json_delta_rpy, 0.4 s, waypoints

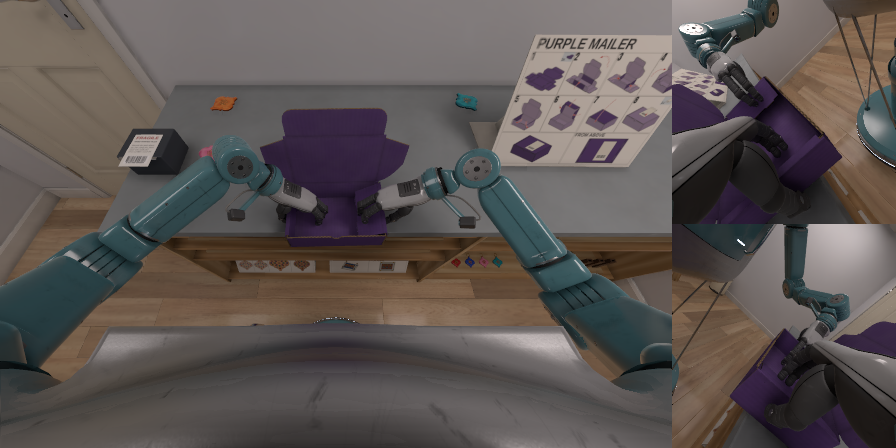R 407 -98 809, 0 27 -96, -2 96 26, 39, tips 15 22 124, 21 75 125, 4 77 125. L 421 87 781, 1 9 -100, -2 100 9, 66, tips 15 -7 124, 21 -88 125, 4 -87 125. Base. Head 0 63. Camera 154 0 1281, 45 0 -89, 0 -100 0

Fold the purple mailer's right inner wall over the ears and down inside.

{"right": {"position": {"x": 1.0, "y": -0.5, "z": -3.7}, "rotation": {"roll": -1.2, "pitch": 0.1, "yaw": 0.1}, "grip": 0.35, "thumb": {"thumb_x": 0.0, "thumb_y": 2.8, "thumb_z": 0.2}, "index": {"index_x": -0.1, "index_y": -3.0, "index_z": 0.0}, "middle": {"middle_x": 0.0, "middle_y": -1.7, "middle_z": 0.0}}, "left": {"position": {"x": -1.3, "y": 3.1, "z": -10.8}, "rotation": {"roll": 2.0, "pitch": 0.4, "yaw": -0.1}, "grip": 0.70, "thumb": {"thumb_x": 0.1, "thumb_y": -0.8, "thumb_z": 0.0}, "index": {"index_x": 0.0, "index_y": 2.0, "index_z": 0.9}, "middle": {"middle_x": -1.3, "middle_y": -4.1, "middle_z": 1.1}}, "base": {"forward": 0.0, "left": 0.2, "turn_left": 0.0}}
